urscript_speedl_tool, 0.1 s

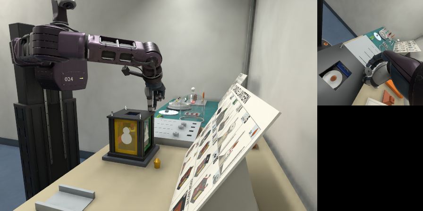R -24 151 704, 0 100 -1, 16 1 99, 27, tips 12 19 104, 20 59 105, 5 59 106, -8 34 55, -18 33 50. Base. Camera 287, 0 20 98, 100 -2 0

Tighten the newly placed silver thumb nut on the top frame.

speedl(in_tool([-0.003, 0.001, -0.010, -0.02, 0.03, -0.09]), a=5)
rq_move(169)
set_thumb([0.000, 0.000, 0.000])
set_index([0.000, 0.000, 0.000])
set_middle([0.000, 0.000, 0.000])
set_ring([0.000, 0.000, 0.000])
set_little([0.000, 0.000, 0.000])
set_base([0.000, 0.000, 0.00])
